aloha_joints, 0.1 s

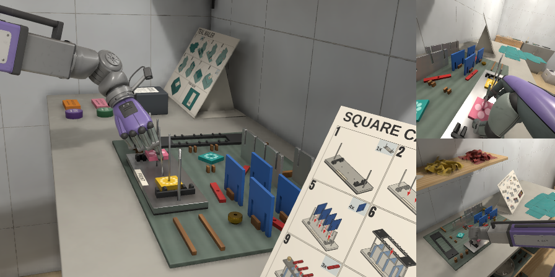R joints -17 74 90 -46 -75 135, 659 40 862, 42 -6 -90, -12 -99 1, 22, tips 16 16 122, 15 73 123, 7 33 70, -8 29 63, -17 31 56. Torso joints 690. Base. Camera 311 -895 1229, 43 84 -32, 90 -44 4
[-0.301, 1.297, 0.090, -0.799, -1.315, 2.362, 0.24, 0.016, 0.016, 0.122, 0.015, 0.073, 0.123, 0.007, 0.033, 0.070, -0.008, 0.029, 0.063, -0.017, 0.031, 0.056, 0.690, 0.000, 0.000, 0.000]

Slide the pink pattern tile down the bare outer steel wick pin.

[-0.301, 1.289, 0.091, -0.800, -1.309, 2.367, 0.07, 0.017, 0.029, 0.120, 0.016, 0.061, 0.121, 0.007, 0.032, 0.071, -0.009, 0.029, 0.062, -0.016, 0.031, 0.057, 0.690, 0.000, 0.000, 0.000]
